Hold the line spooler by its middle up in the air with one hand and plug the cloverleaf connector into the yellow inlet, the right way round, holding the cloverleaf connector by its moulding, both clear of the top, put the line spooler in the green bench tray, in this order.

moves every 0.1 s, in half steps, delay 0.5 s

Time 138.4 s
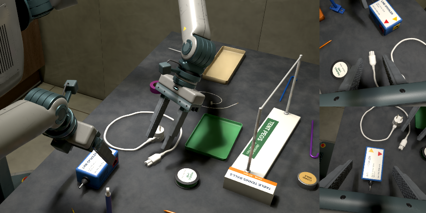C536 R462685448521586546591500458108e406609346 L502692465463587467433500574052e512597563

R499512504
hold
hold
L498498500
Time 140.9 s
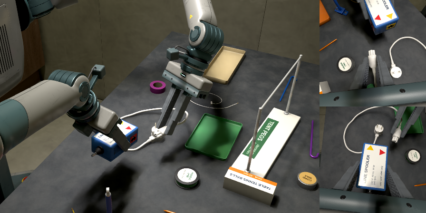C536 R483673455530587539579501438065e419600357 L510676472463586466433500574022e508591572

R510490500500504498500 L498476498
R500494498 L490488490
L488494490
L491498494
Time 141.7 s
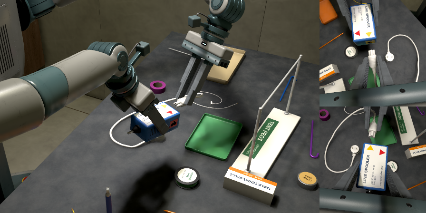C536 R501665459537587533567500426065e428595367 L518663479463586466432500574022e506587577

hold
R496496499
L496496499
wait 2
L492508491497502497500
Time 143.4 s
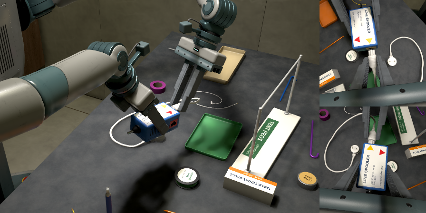C536 R501665459537587533567500426065e428595367 L515666475465587465433503574022e506587575

L490496492
L490496492
hold
hold
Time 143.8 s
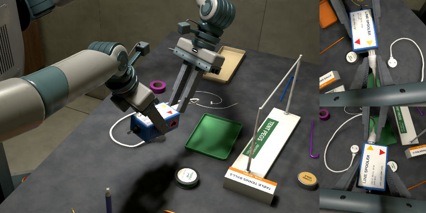C536 R501665459537587533567500426065e428595367 L514666475465587465433503574022e506586575

L493496495498500502500
hold
hold
hold
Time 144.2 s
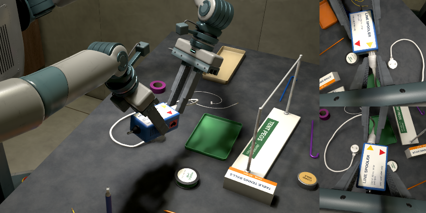C536 R501665458537587533567500426065e428595366 L513666474465587465433503574022e506586574

L490496492
L485496489498500502500
L483496485497500503500
L480496484
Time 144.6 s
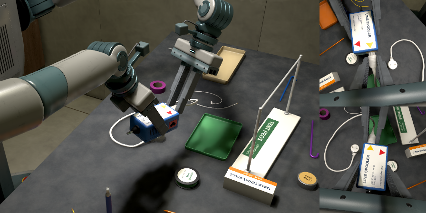C536 R500665458537587533567500426065e428595366 L512666473464587465433503574022e506586574

L478494482495500503500
L478494482495500505500
L475494481
L475494481495500507500
L478494484497500505500
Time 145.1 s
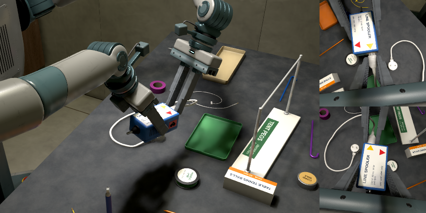C536 R500665458536587533567500426065e428595366 L512666473464587465433503574022e506586574

L483494485497500503500
L488494492498502500500
L495494497498502500500
L500496502500502500500
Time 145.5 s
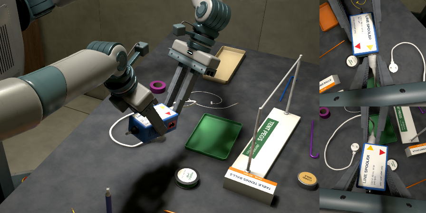C536 R500665457536588532567500426065e428594366 L510666471464586464433503574022e506586573

L505496505500502500500
L506496507502502498500
L506496507
L503498505
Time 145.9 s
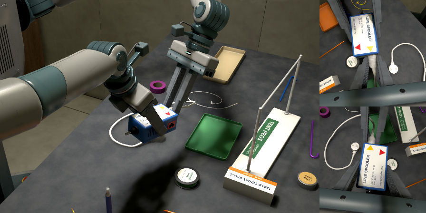C536 R500665457536588532567500426065e428594366 L510666471465587464432503574022e506586573

hold
L501498504
hold
hold
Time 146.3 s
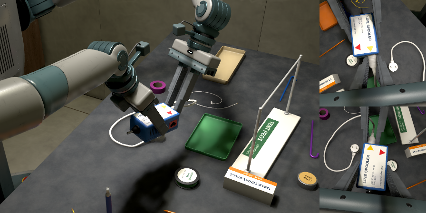C536 R501665458537587533567500425065e428595367 L511665472465587465433503574022e506585573

hold
L498498500
L496498499500500502526
hold
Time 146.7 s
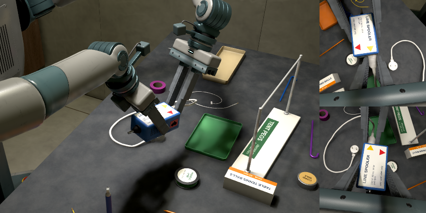C536 R501665459537587533566500425065e429595367 L512665473465587465433503574022e506586574

hold
hold
R496494499502500498500 L498494500
Re500498500 L506470507
L516444519
